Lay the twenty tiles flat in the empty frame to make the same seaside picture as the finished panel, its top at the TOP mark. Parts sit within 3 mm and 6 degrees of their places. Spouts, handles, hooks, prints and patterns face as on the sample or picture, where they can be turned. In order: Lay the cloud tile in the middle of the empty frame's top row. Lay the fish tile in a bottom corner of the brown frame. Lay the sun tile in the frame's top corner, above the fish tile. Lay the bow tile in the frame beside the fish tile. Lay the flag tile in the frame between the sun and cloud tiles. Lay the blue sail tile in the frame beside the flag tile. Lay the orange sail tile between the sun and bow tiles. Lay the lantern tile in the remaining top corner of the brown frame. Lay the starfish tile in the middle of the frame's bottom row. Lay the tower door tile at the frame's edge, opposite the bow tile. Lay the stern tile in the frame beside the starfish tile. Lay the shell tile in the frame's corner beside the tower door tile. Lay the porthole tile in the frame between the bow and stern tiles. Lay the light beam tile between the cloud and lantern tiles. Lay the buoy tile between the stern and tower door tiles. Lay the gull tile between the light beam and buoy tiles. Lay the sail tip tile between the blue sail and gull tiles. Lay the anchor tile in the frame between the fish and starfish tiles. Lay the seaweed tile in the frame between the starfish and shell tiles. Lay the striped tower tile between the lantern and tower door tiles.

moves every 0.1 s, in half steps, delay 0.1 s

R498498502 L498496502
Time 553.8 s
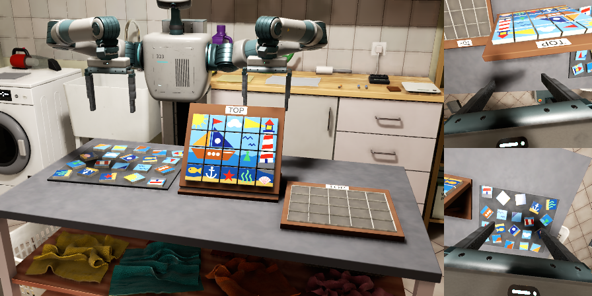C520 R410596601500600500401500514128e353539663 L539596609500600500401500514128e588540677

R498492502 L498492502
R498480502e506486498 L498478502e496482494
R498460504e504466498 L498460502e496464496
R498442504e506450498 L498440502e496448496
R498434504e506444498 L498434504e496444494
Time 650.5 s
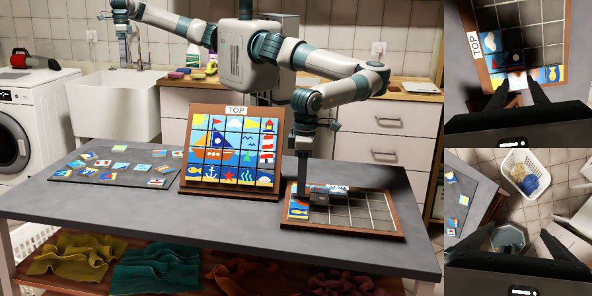C520 R392579732500600500482500598128e394525817 L561639540500600500481500402051e623566598

L499514504
L499512504
L500510503
L500506503
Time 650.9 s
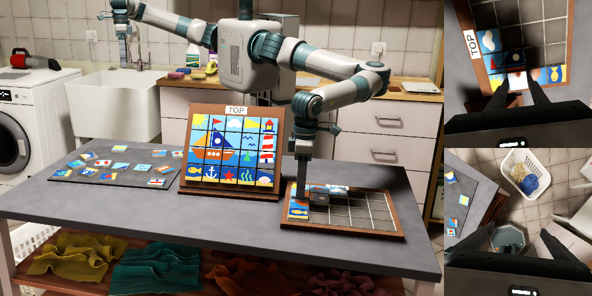C520 R392579732500600500482500598128e394525817 L561642541500600500480500402051e624566598

L500504503500500500510
L500500503500500500509
hold
hold
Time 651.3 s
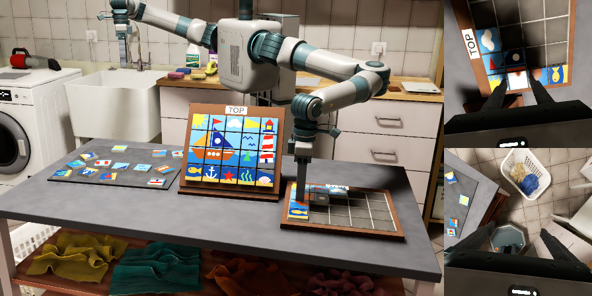C520 R392579732500600500482500598128e394525817 L561643541500600500480500402060e623566598

L500498503
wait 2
L500484503
L500470497
L494462475499504502500
L484464449500508500500
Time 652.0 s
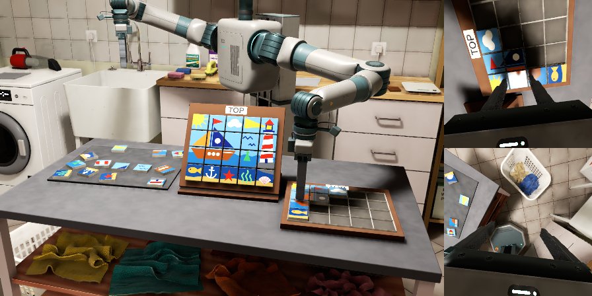C520 R392579732500600500482500598128e394525817 L561641541500600500480500402060e624566598

L459470427500514500500
L430476417500520500500e409456428
L396480431500522500500e393454426
L374484454500522500500e386454431
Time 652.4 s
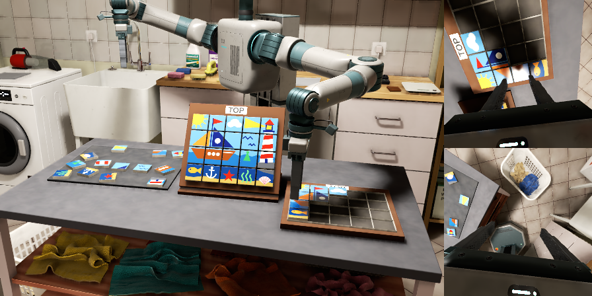C520 R393579732500600500482500598128e394525817 L554637529499600501472501404060e615561591

L358486480497522500500e386456438
L352488500497522500500e387456446
L351490515499524502500e389462453
L350492522499524502500e387464459
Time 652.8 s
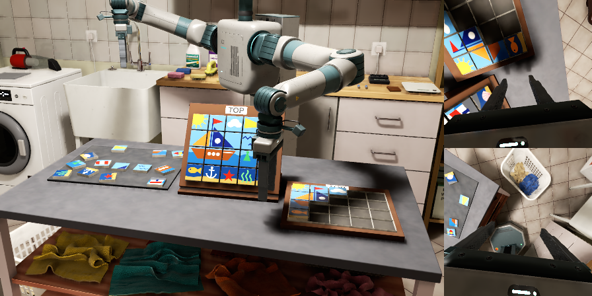C520 R392579732500600500482500598128e394525817 L531635525500600501460500408060e597554580

L352494529500522500500e385468465
L352494533499522502500e380468469
L353496537500522500500e377476474
L352494539499524502500e374478479
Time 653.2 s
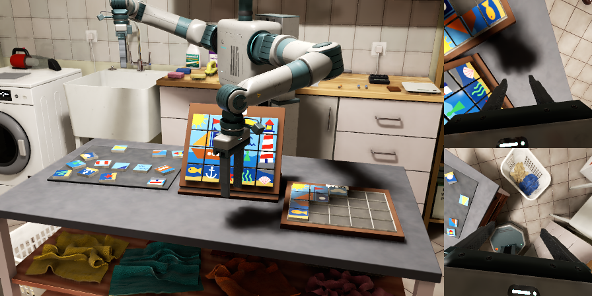C520 R392579732500600500482500598128e394525817 L507634529500600501449501414060e579548574

L352496539499524502500
L351496537499522502500
L354496540500522503500
L354496543500522500500
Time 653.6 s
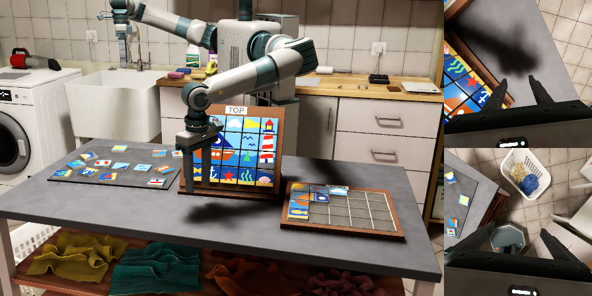C520 R392579733500600500482500598128e394525817 L482634535500600500438500422060e559545572

L359498552500522500500e372498511
L362498565499524502500e374494515
L376498583499524502500
L392498601500522503500
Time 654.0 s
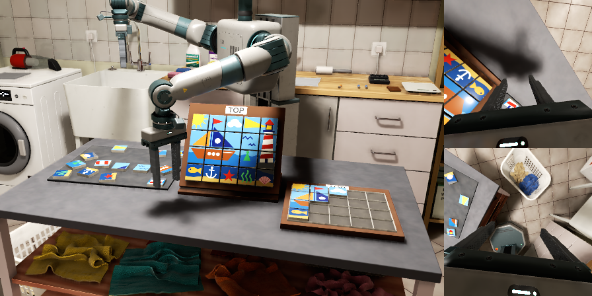C520 R392579733500600500482500598128e394525817 L459634543500600501428501430060e538545573

L417500621499522502500
L439500635500522500500e453488514
L462500645500522500500e469484511
L478500651502524501500e475484509
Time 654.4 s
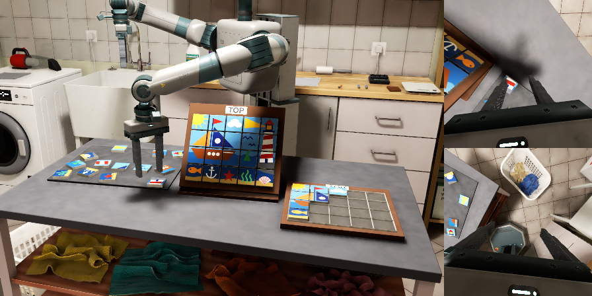C520 R392579733500600500482500598128e394525817 L445634562500600500420500440060e527543575

L494502653502524501500e482488506
L505504652502524501500e482488506
L518504652500522500500e478488508
L523504651503522500500e478488508
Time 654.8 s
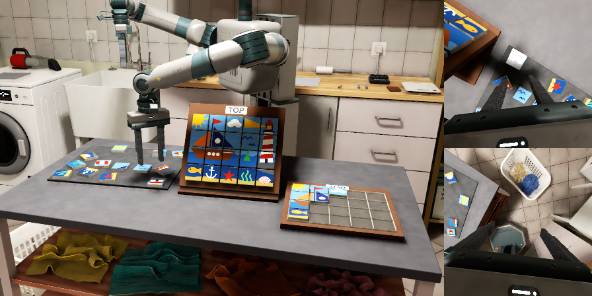C520 R392579733500600500482500598128e394525817 L443635587499600500413500451060e524540576

L535506650503522500500
L542506647503522500500
L551510645501522498500
L559512638501522498500
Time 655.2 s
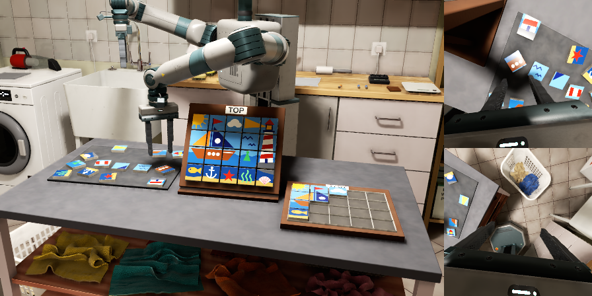C520 R392579733500600500482500598128e394525817 L448636611499600500407500462060e521538577

L561514622501524498500e473500509
L558516604502522501500e475500509
L546518577502520501500e475506509
L535518553503514500500
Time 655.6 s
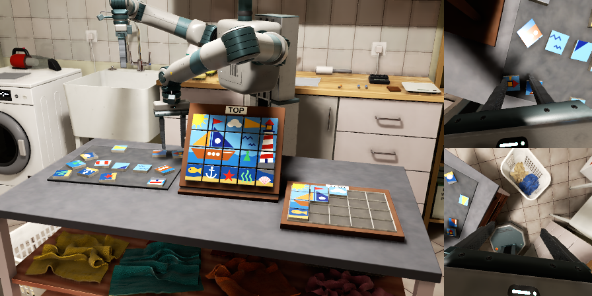C520 R392579733500600500482500598128e394525817 L457639631500600500403500475060e517538579

L520514529501510498500
hold
hold
hold
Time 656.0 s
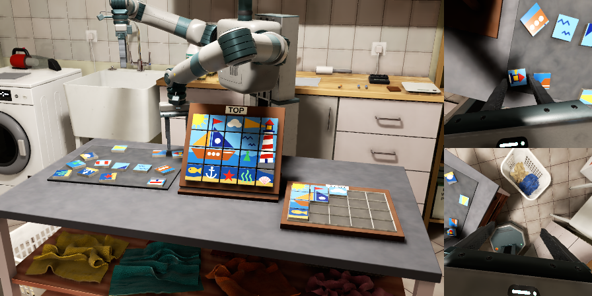C520 R392579733500600500482500598128e394525817 L461641636500600500402500480060e514539579

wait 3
L503500500
hold
hold
L504510498
L505520497
L505528497
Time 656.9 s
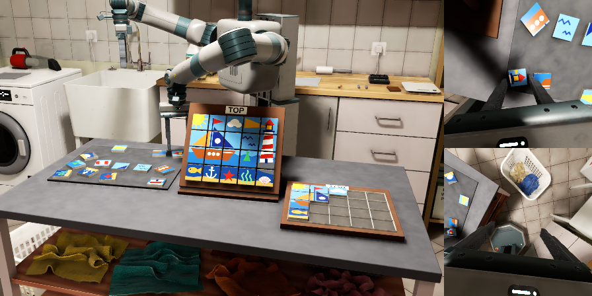C520 R392579733500600500482500598128e394525817 L461642636500600501402500480060e515539579

L502528497
L501522498
L502516501
L502508501
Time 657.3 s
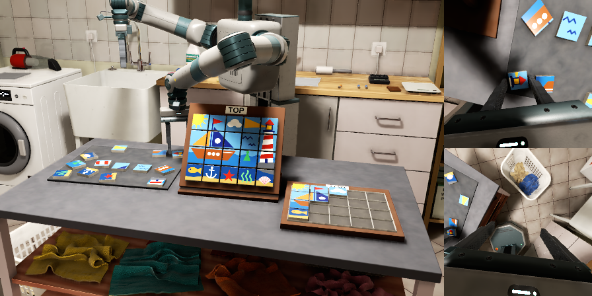C520 R392579733500600500482500598128e394525817 L461646635500600501402500480060e514542579

hold
hold
L502498501502500501484
hold
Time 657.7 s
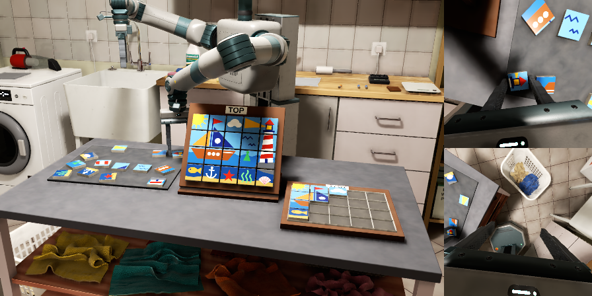C520 R392579733500600500482500598128e394525817 L461647635500600501402500480060e514543579

hold
L502498501500500500500
hold
hold
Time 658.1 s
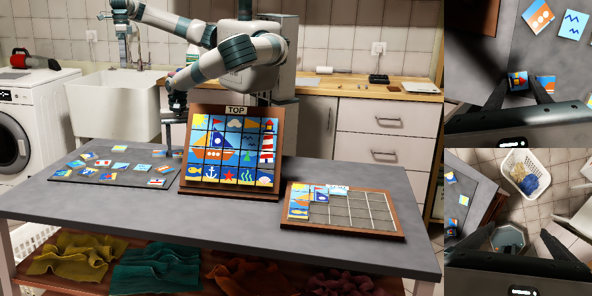C520 R392579733500600500482500598128e394525817 L461647635500600501402500480058e514543579

hold
hold
L501500498
L501500498500500500504
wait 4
L502484501
L500468497
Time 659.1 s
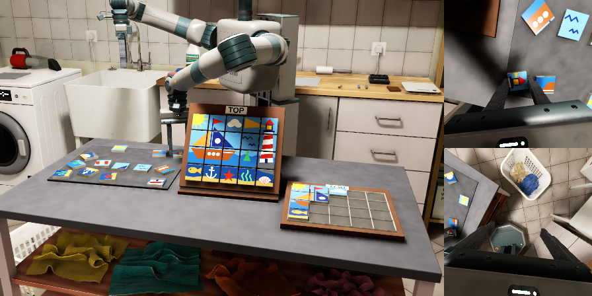C520 R392579733500600500482500598128e394525817 L461647635500600501402500480051e514543579

L485458480499506502500
L468460457499512502500e509470502
L450468428500520500500e510478500
L440474404500526500500
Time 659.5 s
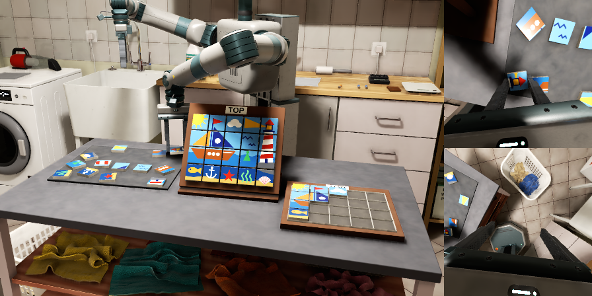C520 R392579733500600500482500598128e394525817 L458642631500600501401500484051e516540579

L439480383500530500500
L443482369499530502500
L451486359499532502500
L459486355499532502500e515508494
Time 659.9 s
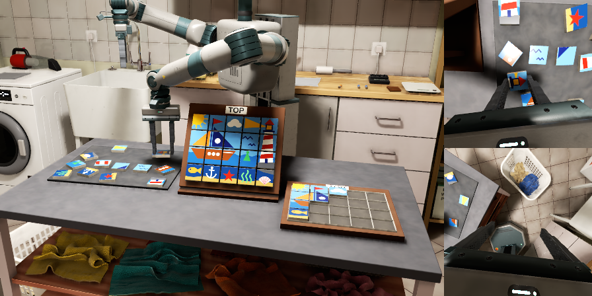C520 R392579733500600500482500598128e394525817 L448639612500600502400500500051e519539578

L471490352497532500500
L481490350497532500500
L494492350497532500500
L504492350499532502500
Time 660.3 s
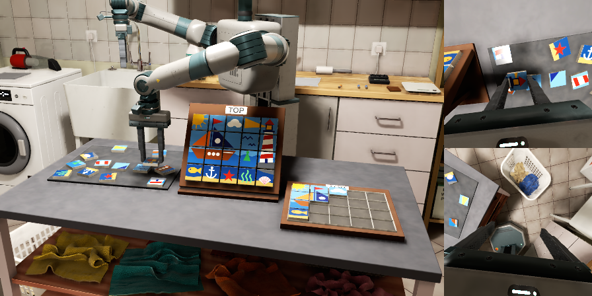C520 R392579733500600500482500598128e394525817 L443637588500600501402500518051e522541577

L518492351498530503500e522516492
L533492352499530502500e523512493
L550494359497532500500
L567494367497532500500
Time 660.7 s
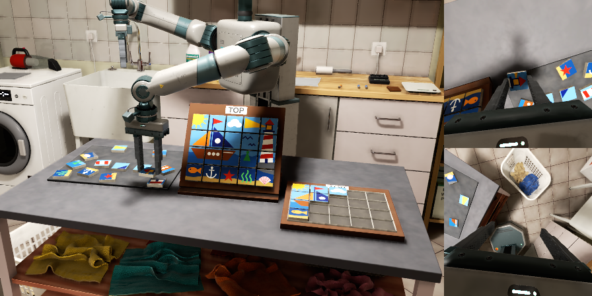C520 R392579733500600500482500598128e394525817 L446636564500600501406499535051e526544575

L585494379497532500500
L603494393497532500500
L619494411499532502500e585510486
L631494428500532500500e596506489
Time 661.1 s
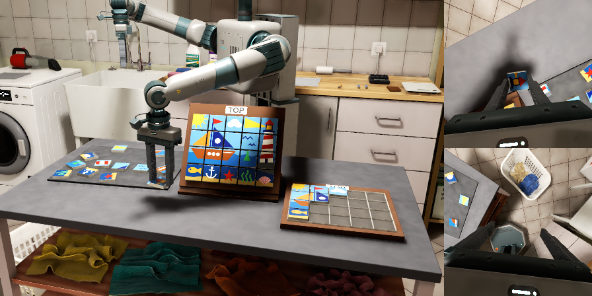C520 R392579733500600500482500598128e394525817 L459636544500600501414499551051e535546573

L641496444500530500500e606502492
L646494454500530500500
L648496464498530499500
L650496471498532499500
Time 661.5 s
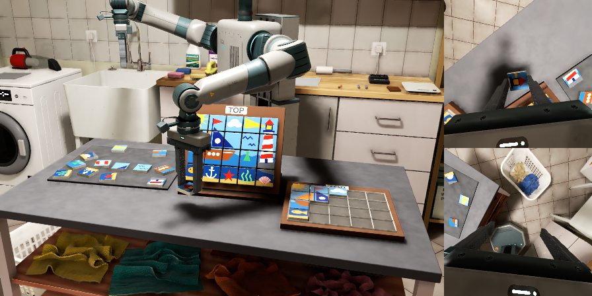C520 R392579733500600500482500598128e394525817 L482635534499600501424499565051e554547571

L649496475500532500500
L651498479500532500500
L650498481500530500500
L652498482498530499500
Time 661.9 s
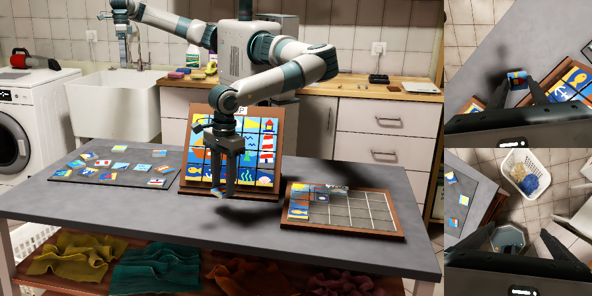C520 R392579733500600500482500598128e394525817 L506635529499600500437499578051e575550573

L650496484498530499500
L651498487500532497500
L651498489500532500500
L652498495500530500500
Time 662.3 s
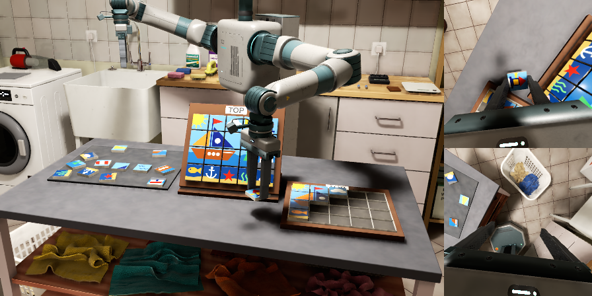C520 R393579732500600500482500598128e394525817 L531635526499600500452500588051e594554579

L652498501500530500500e595532554
L652498508498530499500e592538558
L650500517500532497500e590544563
L649502524500532497500e586538565
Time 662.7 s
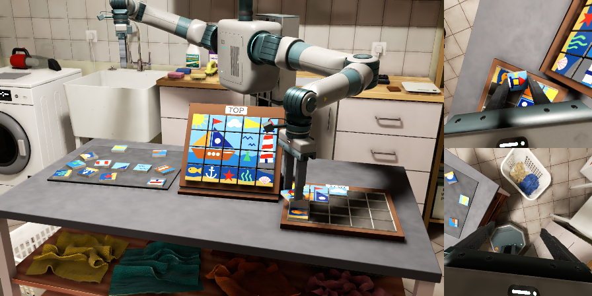C520 R393579732500600500482500598128e394525817 L556635526499600500468500595051e611559588

L650502532501532498500e584536571
L648502538500530500500e583536579
L648500545500530500500
L645502548500530500500
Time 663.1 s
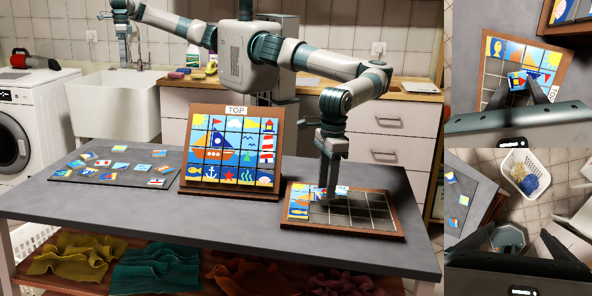C520 R392579732500600500482500598128e394525817 L580636531499600500486500599051e626566600

L646504551498532499500e570520583
L641506550500532500500e562518582
L629506546498532499500e553516575
L613506538501530498500e540508559
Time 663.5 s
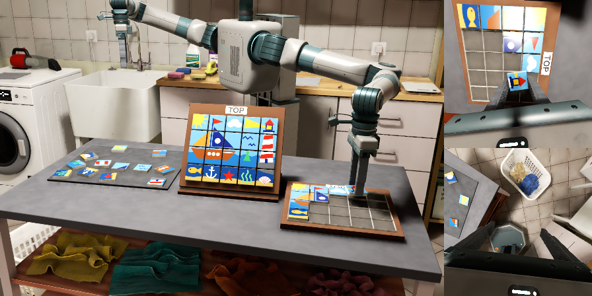C520 R392579733500600500482500598128e394525817 L603637539499600500503500600051e638570614

L587508528500526497500
L561510520501520498500
L536508513500512500500
L517502508500506500500
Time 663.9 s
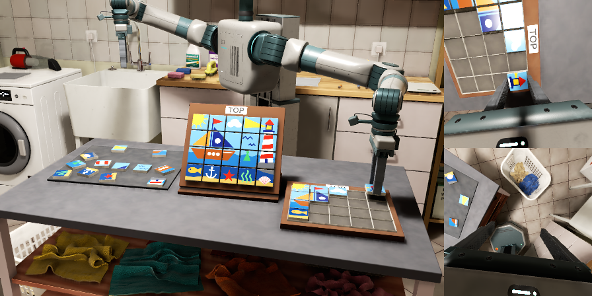C520 R393579733500600500482500598128e394525816 L618639543500600500518500598051e644571623

hold
hold
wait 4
L498496503
hold
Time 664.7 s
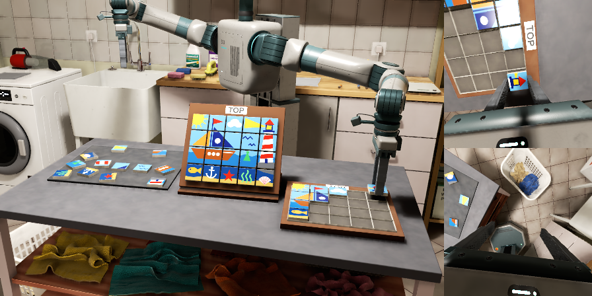C520 R392579732500600500482500598128e394525816 L619640543500600500519500598051e645571624

hold
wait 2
L500504503
L502512501500502500500
L502518501
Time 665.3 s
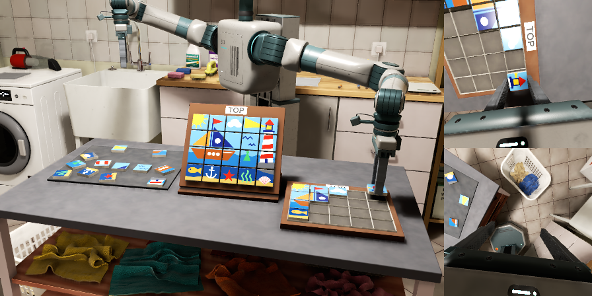C520 R392579732500600500482500598128e394525816 L618640544500600500519500598051e645571624

L502518501
L500516503
L500512503
L500508503
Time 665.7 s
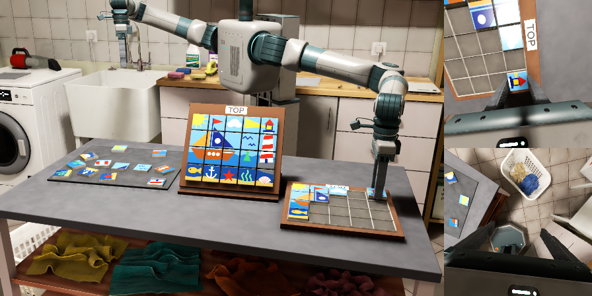C520 R392579732500600500482500598128e394525816 L618643543500600501520499598051e644571624

L500504503500500500510
L500502503500500500509
hold
hold
